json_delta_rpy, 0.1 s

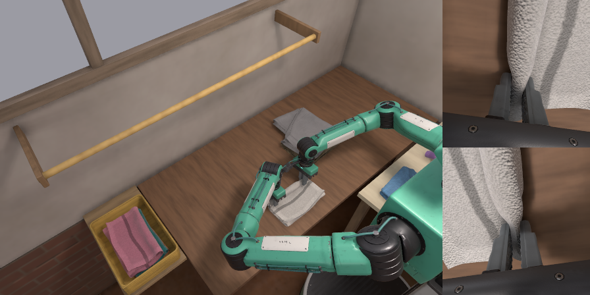R 516 5 22, -14 6 -99, 99 1 -14, 10. L 513 183 23, -14 -6 -99, -99 3 14, 13. Base. Camera 25 755 1258, 55 -35 -76, -58 -82 -4

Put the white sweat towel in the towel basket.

{"right": {"position": {"x": -2.8, "y": -0.7, "z": 12.0}, "rotation": {"roll": 0.2, "pitch": -0.6, "yaw": -0.5}, "grip": 0.05}, "left": {"position": {"x": -2.5, "y": -0.6, "z": 12.2}, "rotation": {"roll": -0.2, "pitch": -0.4, "yaw": 0.0}, "grip": 0.06}}
